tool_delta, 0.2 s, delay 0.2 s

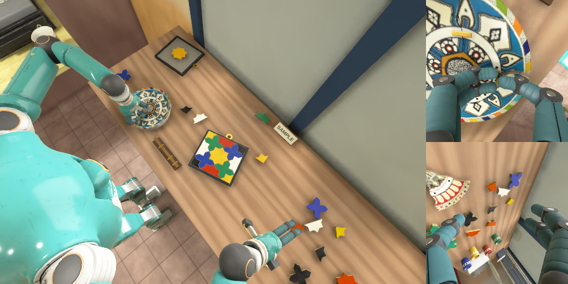R 187 640 -84, 65 76 8, 57 -55 61, 96, tips 0 -59 145, 12 58 146, -12 51 146. L -343 777 390, 1 100 0, -48 0 -88, 0, tips 0 10 129, 12 -7 131, -12 -7 131. Base. Camera 1636, -2 94 33, 100 3 0

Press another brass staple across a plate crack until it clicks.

R500500500500500500499t500500500i500500500m500500500 L501499500499496500499t500497499i500503499m500501498
